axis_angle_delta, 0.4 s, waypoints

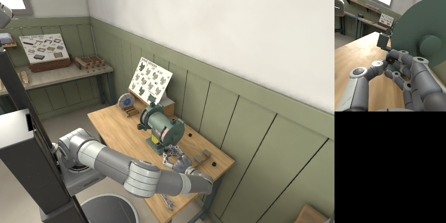R 485 -138 92, -1 99 -12, 95 5 30, 11, tips 0 -18 175, 30 7 176, 0 16 179, -30 -5 172. Base. Camera 34 -645 882, 52 62 -58, 79 -61 5

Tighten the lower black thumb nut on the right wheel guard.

position: 0.0 0.0 0.0; rotation: 0.05 0.98 -0.17 2.2; gripper: 0.0; thumb: 0.0 2.5 -1.2; index: 0.0 -0.9 -0.4; middle: 0.0 -2.1 -0.8; ring: 0.0 0.0 0.0
base: 0.0 0.0 0.0
